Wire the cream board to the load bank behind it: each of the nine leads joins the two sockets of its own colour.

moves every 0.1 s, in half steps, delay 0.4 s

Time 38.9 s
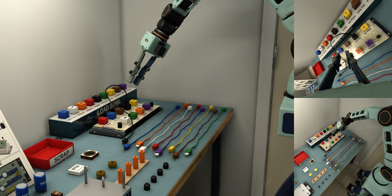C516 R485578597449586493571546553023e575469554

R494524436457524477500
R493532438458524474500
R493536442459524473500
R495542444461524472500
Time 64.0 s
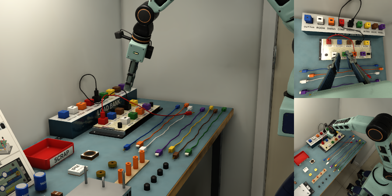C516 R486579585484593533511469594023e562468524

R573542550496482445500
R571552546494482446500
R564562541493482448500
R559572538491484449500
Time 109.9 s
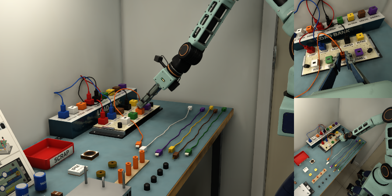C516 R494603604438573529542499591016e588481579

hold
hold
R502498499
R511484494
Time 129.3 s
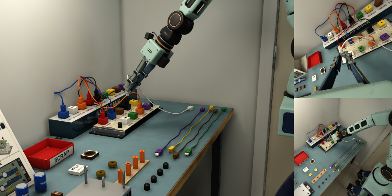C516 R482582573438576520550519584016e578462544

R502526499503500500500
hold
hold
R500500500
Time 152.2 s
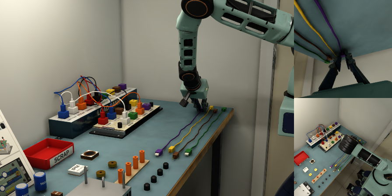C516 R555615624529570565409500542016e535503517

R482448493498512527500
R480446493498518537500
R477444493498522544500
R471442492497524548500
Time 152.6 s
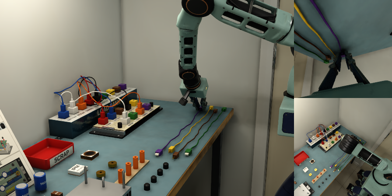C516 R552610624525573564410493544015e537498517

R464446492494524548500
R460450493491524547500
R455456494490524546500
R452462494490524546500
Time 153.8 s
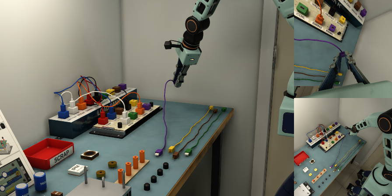C516 R524583620472584546488449585015e576460536

R441514495472524542500
R442526494472522539500
R453538498472520539500
R466548498472518536500e569574626
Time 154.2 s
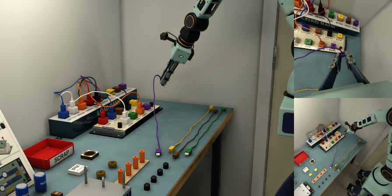C516 R512582619457581540516464592015e586461550

R477550500479514529500e560580611
R486552498486508518500
R493542498492504509500
R499524498
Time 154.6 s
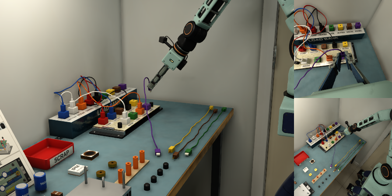C516 R502590619441574532538490592015e596472573

R500510497
hold
hold
hold
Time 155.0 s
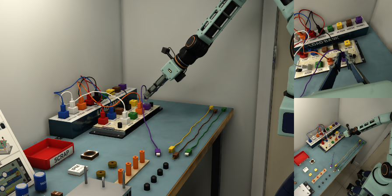C516 R500598619436571530542500591015e602482585

hold
R500504500
R500508500
R500510500
R500510500
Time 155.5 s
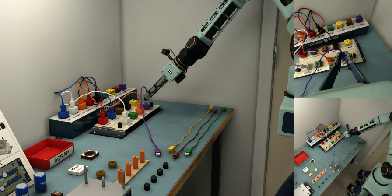C516 R500598618436571530542500591015e601482585

R500510500
R500510500
R500510500
R502514499499500498500
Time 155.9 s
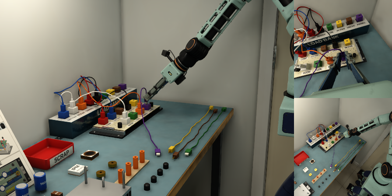C516 R500600618436571530542500591015e601484586

R502518499498500497500
R502520499496500495500
R503524498
R503528498498500494500
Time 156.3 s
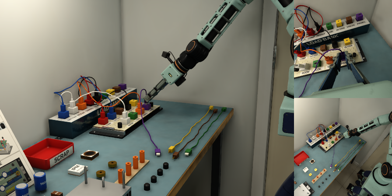C516 R500601618436571530542500591015e601485587

R506524498498500494500
R500502500498500497500
hold
hold
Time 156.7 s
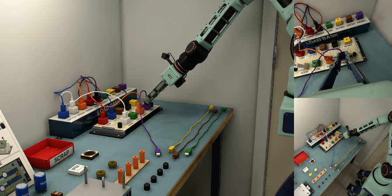C516 R500603618436571530542499591016e600486587

hold
hold
hold
R502498499499500498500
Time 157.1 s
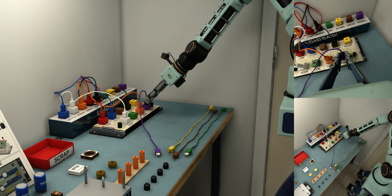C516 R500603618437572530542499591015e600485587

R500494500
hold
hold
R502500499
hold
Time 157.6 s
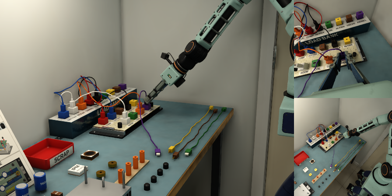C516 R500603618438572529542499591015e599484586

hold
hold
R500498500500500500510
hold
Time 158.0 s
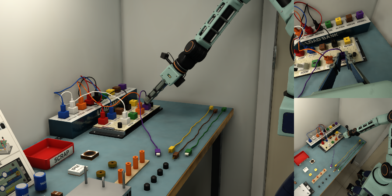C516 R500603618437572529542499591015e599485586

hold
hold
R505494496
R514476492
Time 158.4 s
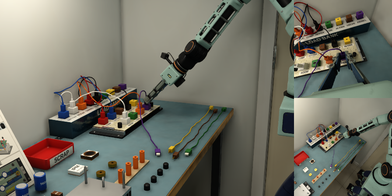C516 R500602618437572529542500591026e599484586

R523454487494502499500
R531430481481506495500
R531420471467510490500
R516418455458514484500
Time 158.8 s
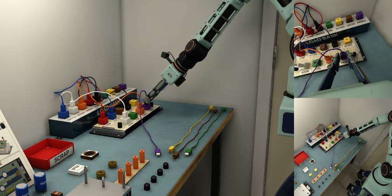C516 R502599617437572529542500591026e601482585

R503432438454516483500
R493452419453518481500
R497480407453520478500
R494496401453520475500
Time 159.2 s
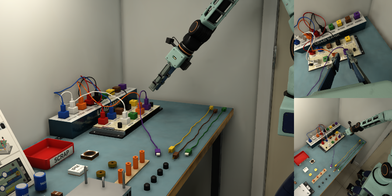C516 R507582609446583514550519584026e600466567

R493504399455520474500
R492510400455522471500
R493516402457520470500
R493520405460520470500
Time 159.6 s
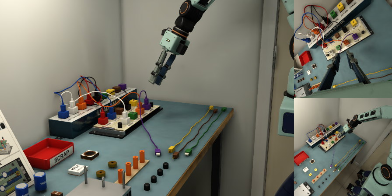C516 R506578592458591494564534569026e590460553

R493524405460522470500
R494532406460520468500
R495542408462520466500
R494552414465520464500
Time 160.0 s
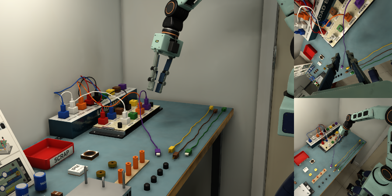C516 R505581568477591466583536542026e581464552

R495560421466518463500
R496566432468516464500
R499568446471514469500
R500560460480510477500
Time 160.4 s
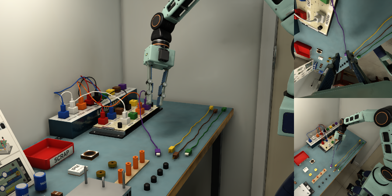C516 R504589550492584447595523522026e568474556

R502546473488506484500
R501530484
R501516494499502498500
hold
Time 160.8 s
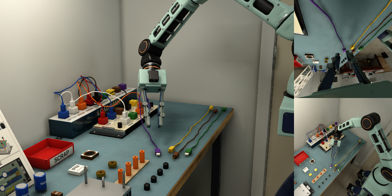C516 R503604538505572430600503510026e556491561

R500502500
hold
hold
hold
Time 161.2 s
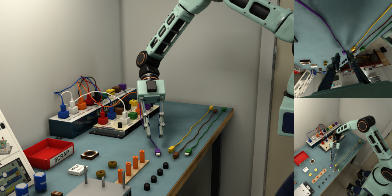C516 R503608536506570428600499508026e553495561

R501500492
R503502480
R504506466503502500500
R506512458
R504520456
R504526459500502500500
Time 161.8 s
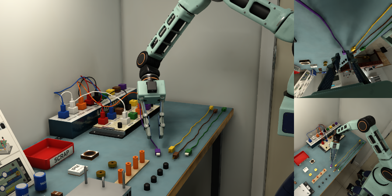C516 R503608534506570429600499508026e553494561

R504526472
R502522486
R501514494
hold
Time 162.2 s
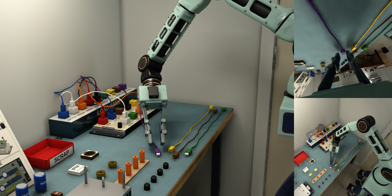C516 R504612524505570429600499506026e552493558

R500504497502500499490
R500504497502500499490
R500504497500500500490
R503504500500500500480
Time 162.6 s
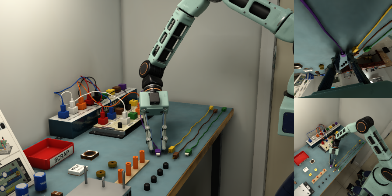C516 R505615523505570429600500506025e551495558

hold
hold
hold
hold
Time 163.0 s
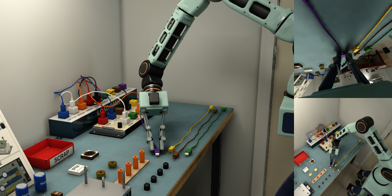C516 R504615522504571430600500506016e551494558

hold
hold
R502484506501500502500
R501460512504498505500
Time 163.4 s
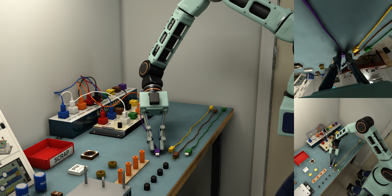C516 R504615522504571430600500506016e551494558

R497430522509494511500
R495412536513492517500
R490406553517490522500
R487404568521488524500
R484412578522488526500
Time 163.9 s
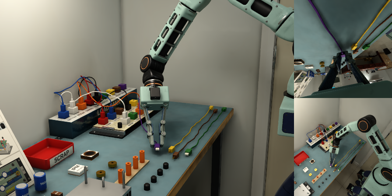C516 R504607525502573432600504508016e556487556

R481422587522488526500
R480432596524488525500
R475440602524486525500
R475450605525486523500
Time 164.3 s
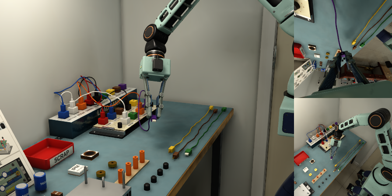C516 R502586539492583444596521517016e568471551

R474458608525486523500
R475462612528486524500
R473468616530486522500
R472474615529486521500
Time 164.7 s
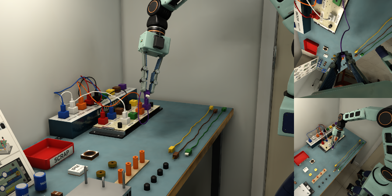C516 R496572564480590460588534534016e575467551

R470480616530486522500
R472484615529486521500
R473486616530486520500
R470492619533486520500
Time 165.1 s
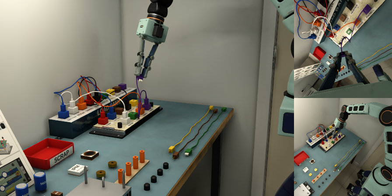C516 R490565589469592477576539551016e577467555

R470496616532486518500
R473498616533486517500
R472504618533488517500
R472512618535488516500
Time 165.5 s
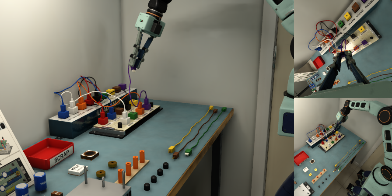C516 R485562612458590492565536566016e577472562

R470522616535488516500
R471534610534488514500
R474548604534490514500
R477568585533490513500
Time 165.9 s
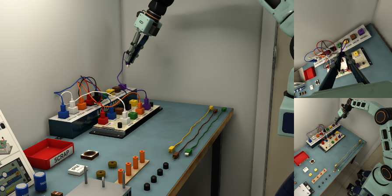C516 R479563638448585508554525580016e575481572

R484578565529492511500
R489576539520494507500
R493562518511498504500
R495540504507500502500
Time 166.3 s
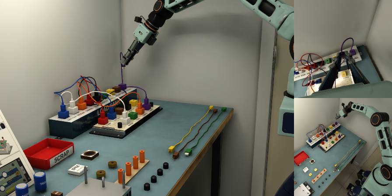C516 R474573660439576523544509589016e574496582

R500524500
hold
R500504497
hold
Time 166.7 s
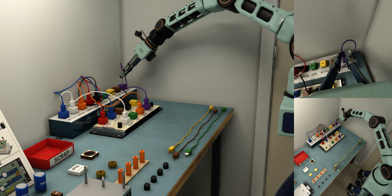C516 R472587666436571529542500591016e575505587

hold
hold
R500502500
R498508501
R500512503
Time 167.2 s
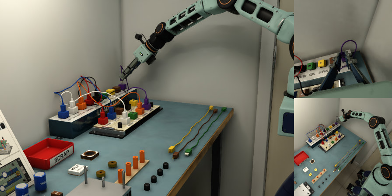C516 R472588666436571529542500591016e575505587

R501512502
R501508502
R500508500
R499512498
R499514498499500498500
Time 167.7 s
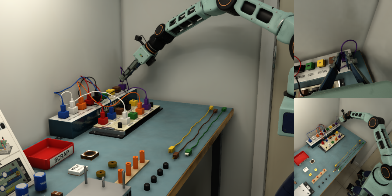C516 R472590666436571529542500591016e574507588

R500518500
R502522499498500497500
R502524499
R500528497498500494500
